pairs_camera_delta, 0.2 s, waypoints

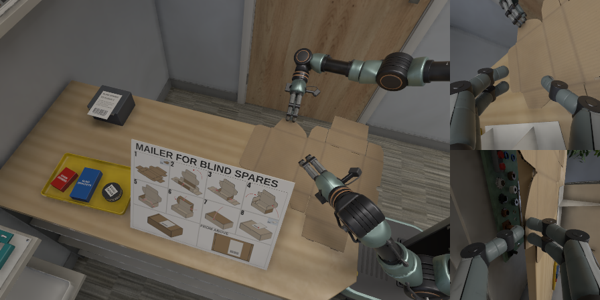R 247 -117 1138, -24 97 -10, -13 -13 -98, 3, tips 0 -10 143, 12 10 144, -12 10 144. L 244 58 859, -19 -35 92, 56 73 39, 42, tips 0 30 145, 12 -29 146, -12 -29 146. Base. Camera 905, 1 -53 -84

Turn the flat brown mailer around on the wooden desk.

R: position x=+8 y=-16 z=-2 rotation rx=-2.0 ry=+6.6 rz=+1.7 grip=+13 thumb thumb_x=+0 thumb_y=-7 thumb_z=+1 index index_x=+0 index_y=+5 index_z=+2 middle middle_x=+0 middle_y=+5 middle_z=+2 | L: position x=+0 y=-1 z=+0 grip=+1 thumb thumb_x=+0 thumb_y=+0 thumb_z=+0 index index_x=+0 index_y=+0 index_z=+0 middle middle_x=+0 middle_y=+0 middle_z=+0 | base forward=+0 left=+0 turn_left=+0.0
